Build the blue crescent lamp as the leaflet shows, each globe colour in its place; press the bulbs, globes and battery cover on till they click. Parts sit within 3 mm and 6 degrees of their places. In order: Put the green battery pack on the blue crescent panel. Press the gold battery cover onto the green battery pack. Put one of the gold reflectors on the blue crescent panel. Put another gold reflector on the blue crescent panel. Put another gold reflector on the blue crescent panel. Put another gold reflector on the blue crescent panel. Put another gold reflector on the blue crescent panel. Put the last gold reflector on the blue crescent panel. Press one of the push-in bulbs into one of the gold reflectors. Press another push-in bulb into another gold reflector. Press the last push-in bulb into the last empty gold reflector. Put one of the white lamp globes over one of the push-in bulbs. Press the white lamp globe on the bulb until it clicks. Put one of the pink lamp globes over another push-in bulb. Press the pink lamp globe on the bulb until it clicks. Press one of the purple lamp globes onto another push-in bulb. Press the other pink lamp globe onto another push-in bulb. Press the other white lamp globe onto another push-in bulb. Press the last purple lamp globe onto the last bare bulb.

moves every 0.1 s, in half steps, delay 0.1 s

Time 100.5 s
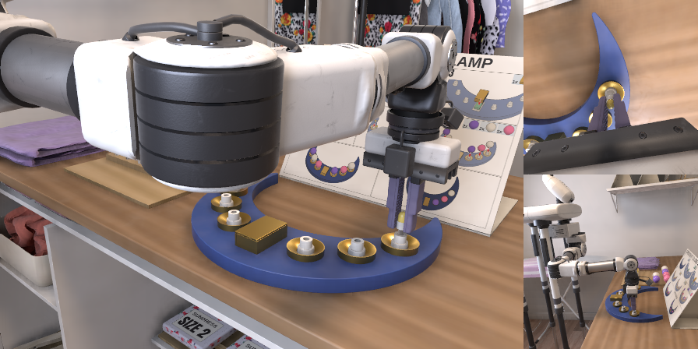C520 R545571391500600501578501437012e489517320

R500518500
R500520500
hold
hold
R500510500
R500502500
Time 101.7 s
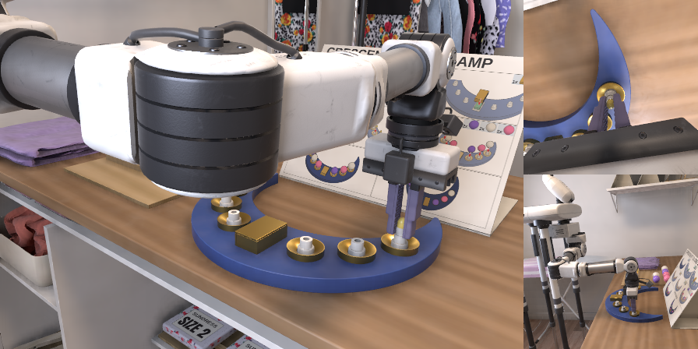C520 R545573391500600501578501437012e489517320

hold
hold
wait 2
R500476500
R498450501
R486428513
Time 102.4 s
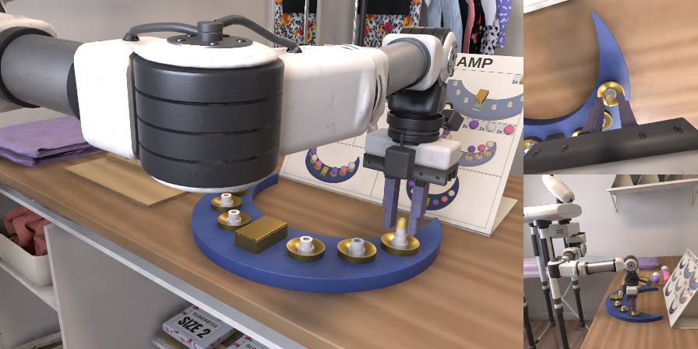C520 R545570391500600501578501437024e489516320

R472422526
R449442544
R426468559
R418488567
R416496566e513502520
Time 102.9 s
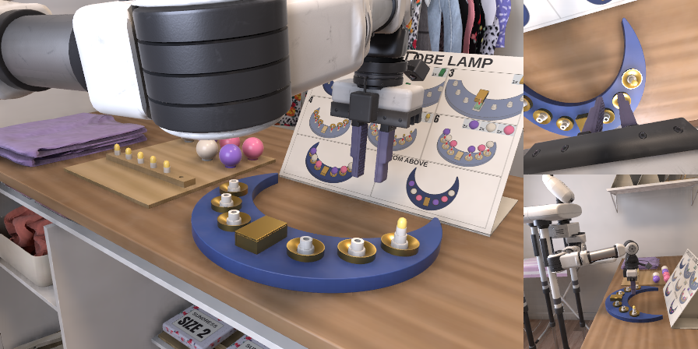C520 R532555402500600501578500437024e490508321

R415498568e517504528
R415500568
R415500568
R415500568
R415500568
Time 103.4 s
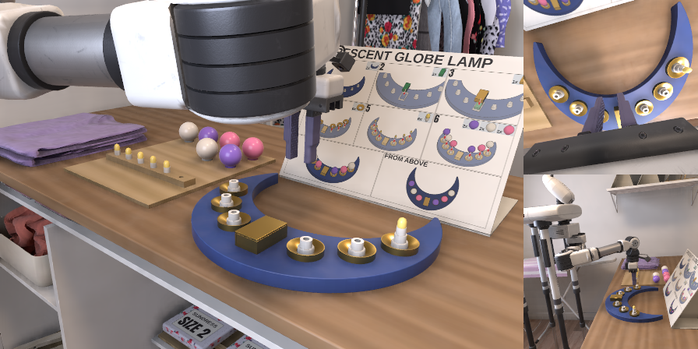C520 R509555419500600501578500437024e495508329

R415500568
R415500568
R415500568
R415500568e524500585
R415500568e522500589
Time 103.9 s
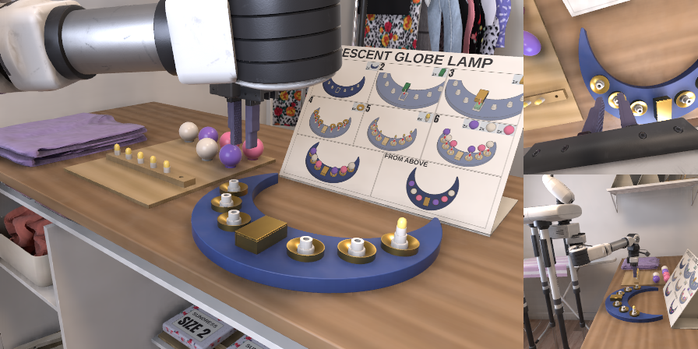C520 R486555437500600500578500437024e502505346

R415500568
R415500568
R415502568
R416506566
R421516563
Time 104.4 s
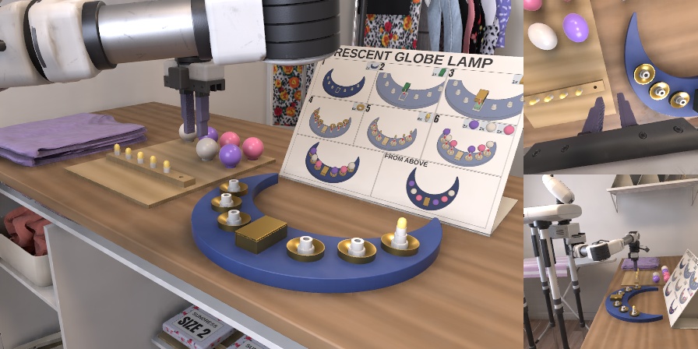C520 R463556455500600500578500437024e506503373

R429528557
R447542544
R464552527
R482550514
R492540506
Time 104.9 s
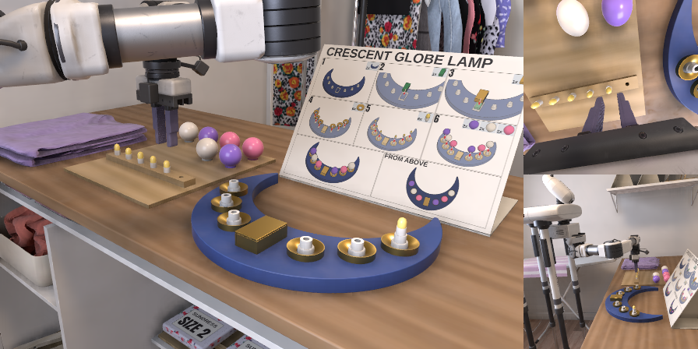C520 R448566467499600500578501437024e503505394

R499528502
R500518500
R501508498
hold
hold
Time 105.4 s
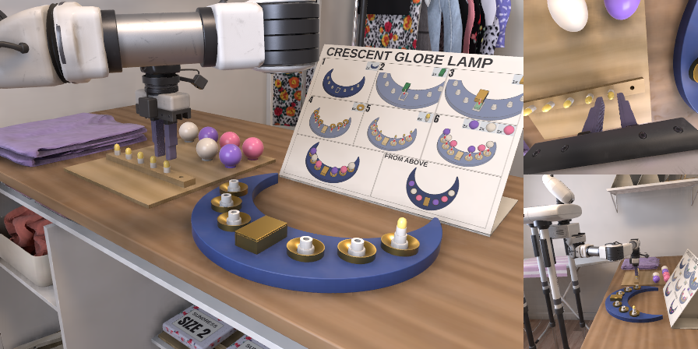C520 R448571467499600501578501437024e503508395

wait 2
R500518500
R500536500
R500536500
R500526500
R500514500
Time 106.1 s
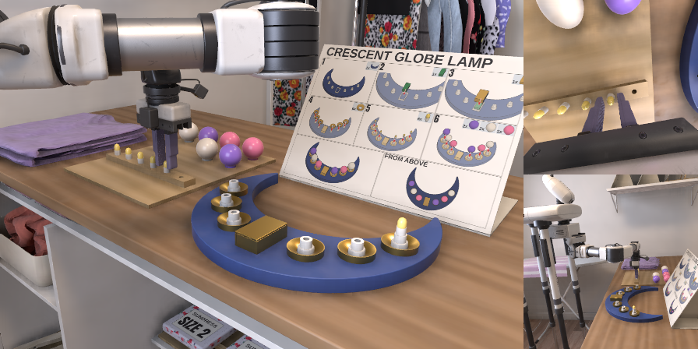C520 R448576467499600500578501437024e503511395

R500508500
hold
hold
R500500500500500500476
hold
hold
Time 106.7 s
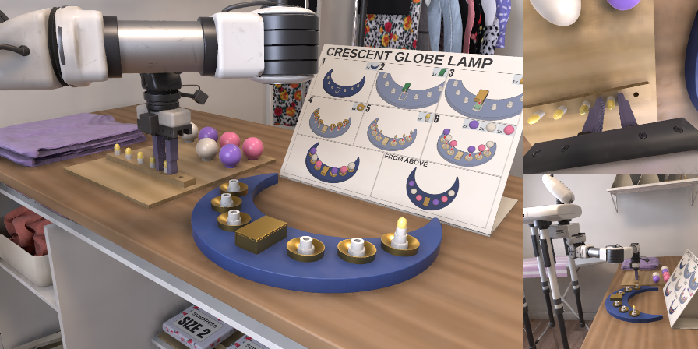C520 R448579467499600501578501437024e503512395

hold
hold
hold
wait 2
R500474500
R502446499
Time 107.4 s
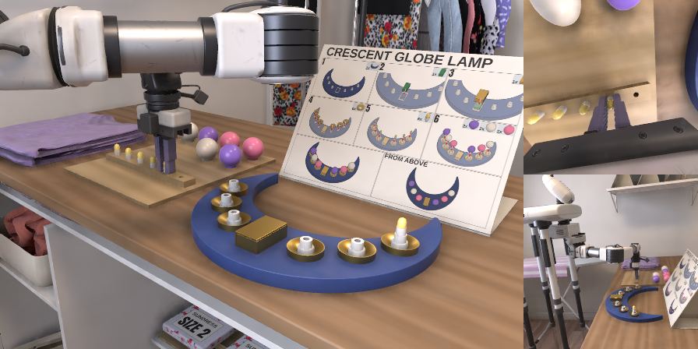C520 R448578467499600500578501437012e503512395

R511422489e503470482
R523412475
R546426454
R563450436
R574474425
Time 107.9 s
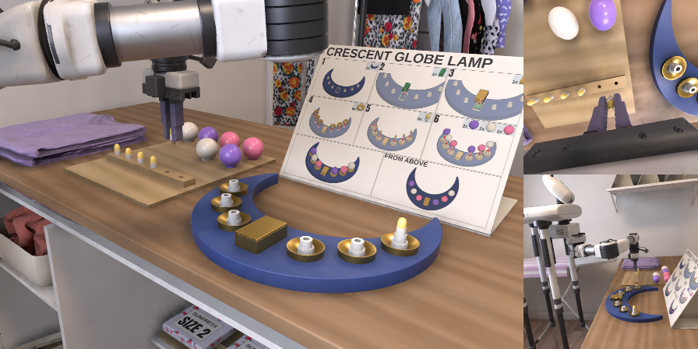C520 R455559460499600501578501437012e505503387

R577488421
R578496420e494516384
R580500420
R580502420
R578500420
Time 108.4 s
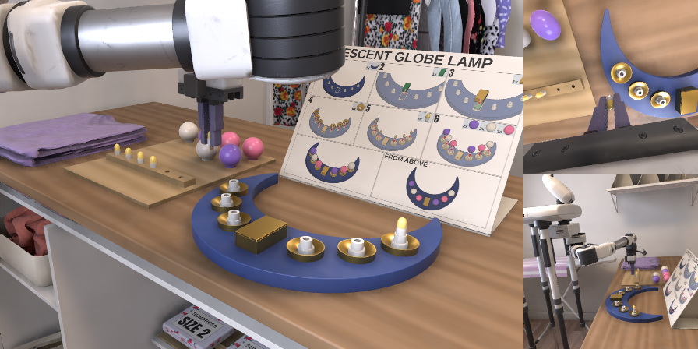C520 R476557439499600501578501437012e504505356

R578500420
R580500420
R580500420e461512421
R578500420e460512427
R578500420e461512438
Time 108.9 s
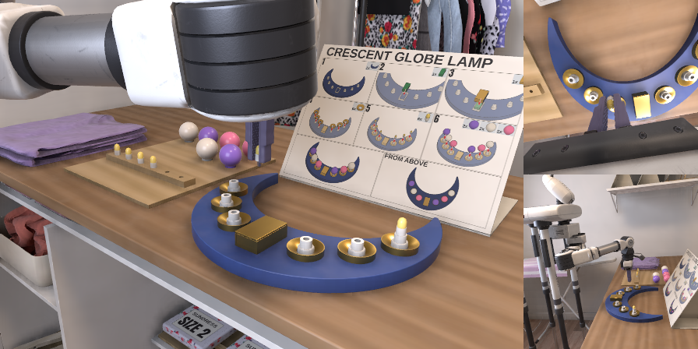C520 R497557418500600501578501437012e495507330

R578500420
R578502420
R577504421
R574508425
R569516430
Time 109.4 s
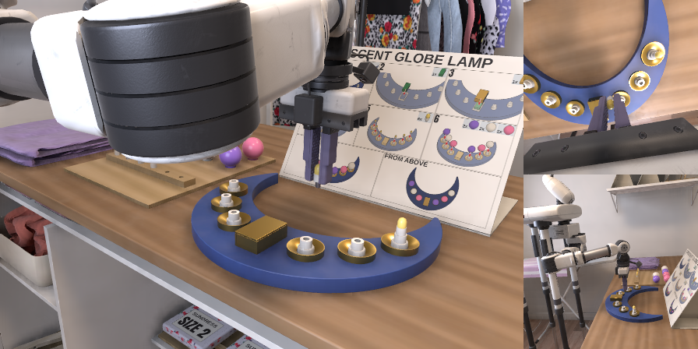C520 R518557397500600501578501437012e485510315

R554530444
R538542460
R520546481
R506540493
R500528500
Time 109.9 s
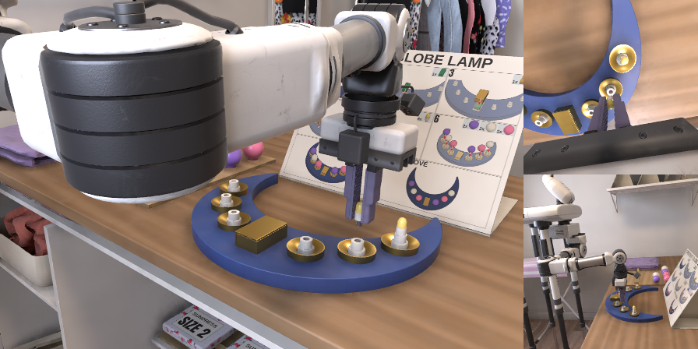C520 R529566386500600501578501437012e481514310

R498518499
R500508500
hold
R499500502
hold
hold
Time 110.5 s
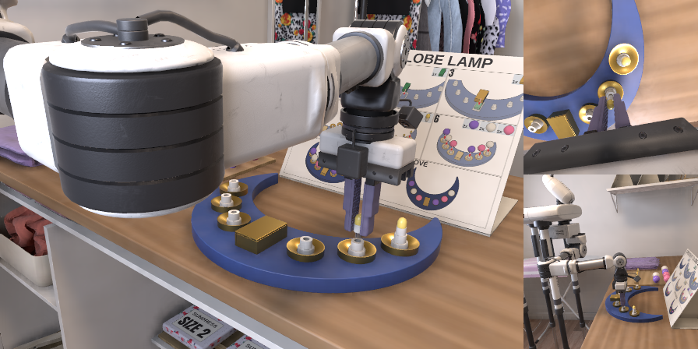C520 R529570386500600501578501437012e480516310

hold
R500502500
R500506500
R500510500
R500514500
R500518500
R500520500e499518502
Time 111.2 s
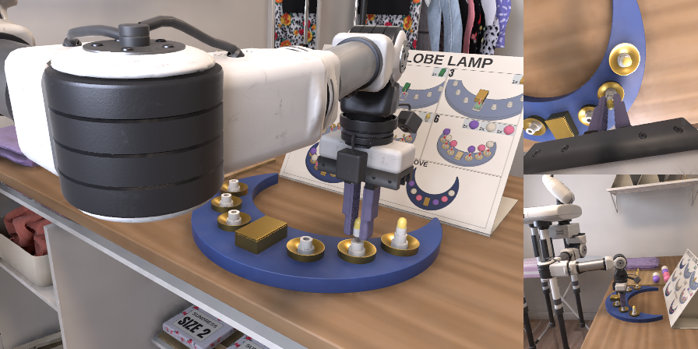C520 R529571386500600501578501437012e480517310

R500516500
R500518500
R500520500
R499516502
R499510502
R499504502
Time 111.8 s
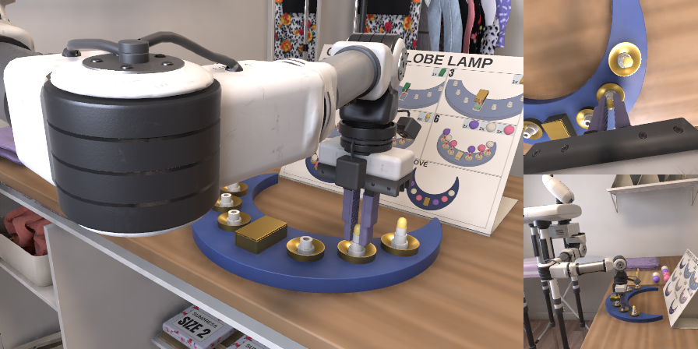C520 R529573386501600501577500437012e480519310

R499502502
hold
hold
R499502502500500500512
hold
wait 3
